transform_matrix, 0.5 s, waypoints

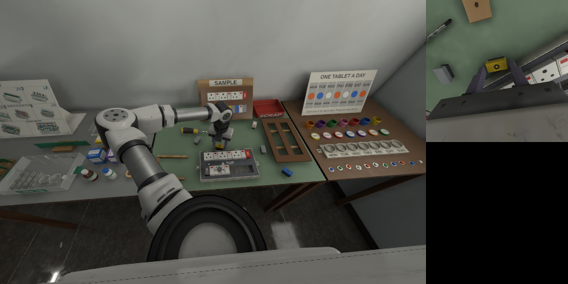R 690 -76 41, -1 1 -100, -38 -92 0, 52. Base. Head -4 53. Camera 244 -6 649, 61 -5 -79, -8 -100 0
matrix: 0.923 -0.384 -0.009 0.690 -0.384 -0.923 0.007 -0.076 -0.011 -0.003 -1.000 0.041; gripper: 0.052
base: 0.000 0.000 0.000
head: -0.076 0.917

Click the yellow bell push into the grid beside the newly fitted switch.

matrix: 0.923 -0.384 0.000 0.690 -0.384 -0.923 0.005 -0.076 -0.002 -0.005 -1.000 0.031; gripper: 0.012
head: -0.079 0.917
